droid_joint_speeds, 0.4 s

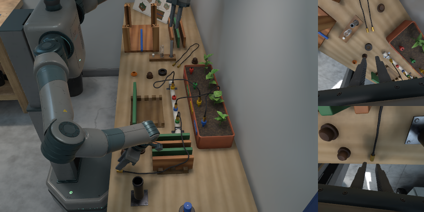R joints 93 77 -125 116 -81 82 45, 309 -457 58, -49 9 -87, -19 -98 0, 28. L joints 93 51 -81 89 -73 101 -87, 608 321 300, -16 -21 -97, 79 -62 0, 28. Torso joints 797. Base. Camera 438 -1171 1055, 4 73 -68, 100 -6 0

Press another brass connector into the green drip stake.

[-0.23, -0.05, 0.10, -0.10, -0.05, -0.11, -0.03, 0.78, 0.01, 0.00, 0.00, 0.00, 0.00, 0.01, 0.00, 0.78, -0.003, 0.000, 0.000, 0.000]
